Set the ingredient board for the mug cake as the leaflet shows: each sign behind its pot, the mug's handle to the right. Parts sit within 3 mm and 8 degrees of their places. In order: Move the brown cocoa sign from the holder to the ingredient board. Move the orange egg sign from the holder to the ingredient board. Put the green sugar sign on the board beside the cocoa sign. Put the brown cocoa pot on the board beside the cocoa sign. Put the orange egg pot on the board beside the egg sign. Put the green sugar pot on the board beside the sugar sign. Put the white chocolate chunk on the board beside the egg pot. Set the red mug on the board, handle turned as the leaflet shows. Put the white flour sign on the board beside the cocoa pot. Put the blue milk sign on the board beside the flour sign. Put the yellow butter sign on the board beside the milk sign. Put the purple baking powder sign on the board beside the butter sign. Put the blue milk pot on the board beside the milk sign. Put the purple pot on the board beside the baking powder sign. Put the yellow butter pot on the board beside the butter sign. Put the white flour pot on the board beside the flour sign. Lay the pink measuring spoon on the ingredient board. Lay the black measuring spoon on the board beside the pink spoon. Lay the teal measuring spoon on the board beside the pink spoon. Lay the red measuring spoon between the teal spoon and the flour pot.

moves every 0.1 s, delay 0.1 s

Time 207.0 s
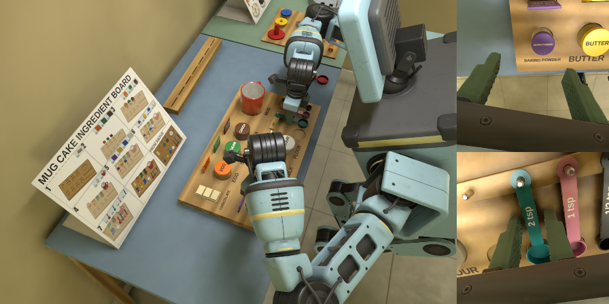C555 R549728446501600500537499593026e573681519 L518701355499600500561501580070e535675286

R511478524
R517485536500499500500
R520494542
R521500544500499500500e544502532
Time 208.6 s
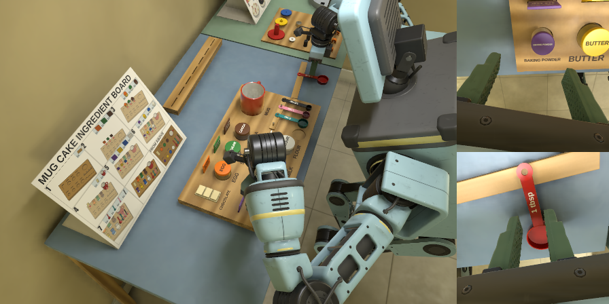C555 R575726504500600500530500595026e638682548 L518701355499600500561500580070e535675286

hold
hold
R500508500500499499500
R500517499
R500518499500499500500
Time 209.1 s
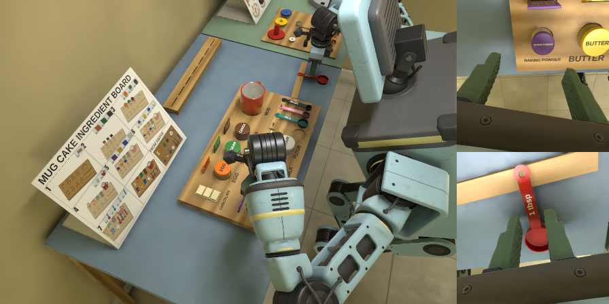C555 R575729505501600500529499596026e638684548 L518701355499600500561501580070e535675286

R500514500
R500509500
hold
hold
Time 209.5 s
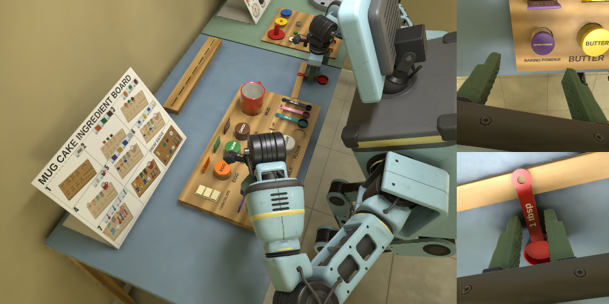C555 R575734504501600500529499596026e638685548 L518701355499600500561501580070e535675286

hold
R500499500500500500474
hold
R500500500
hold
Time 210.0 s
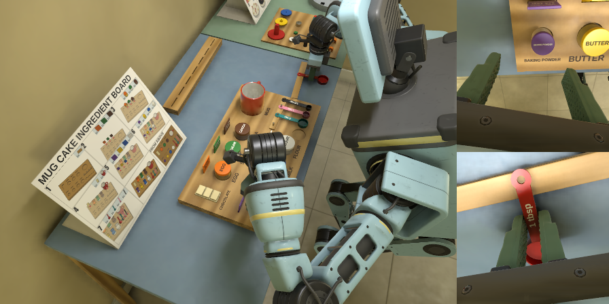C555 R575734504501600500529499596013e638685548 L518701355499600500561501580070e535675286

hold
hold
R499494498
R497481493500501500500
R491475482e475491500
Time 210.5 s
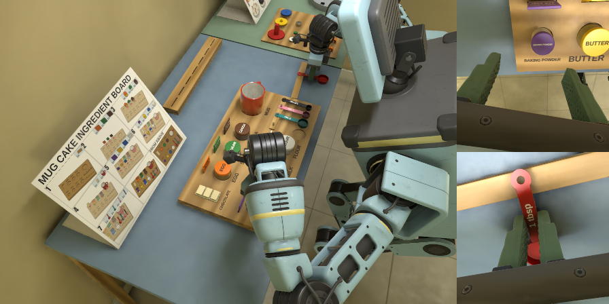C555 R575730503501600500529499596013e636684548 L518701355499600500561501580070e535675286

R484477466500501500500
R479484456500501500500
R477490452500502500500
R477494450499502500500e438494482
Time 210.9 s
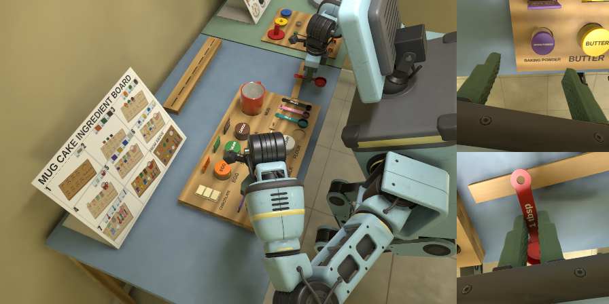C555 R567723485501600501531499595013e613682545 L518701355499600500561501580070e535675286

R477495450
R477495450499501500500
R477495450
R477495450500501501500
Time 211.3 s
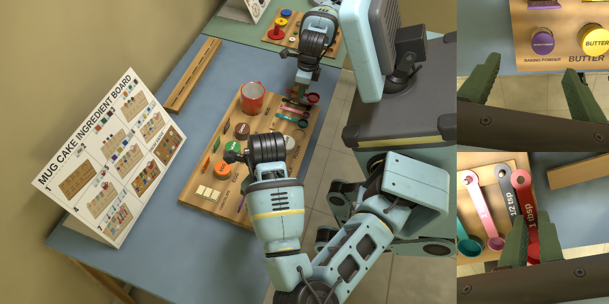C555 R557721463502600500533499594013e587679532 L518701355499600500561501580070e535675286

R477496450500502501500e455491462
R478497452
R479499456499501500500
R484505465499502500500
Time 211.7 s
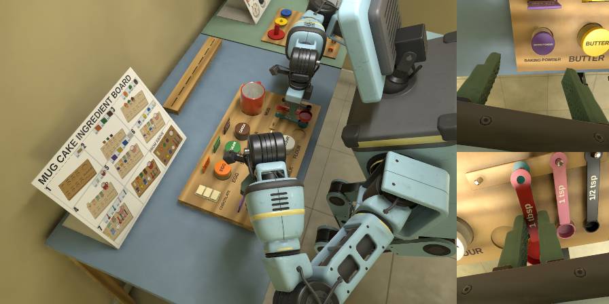C555 R549719444501600501535499594013e573677518 L518701355499600500561501580070e535675286

R489511477
R495511488499501501500
R498505496
hold
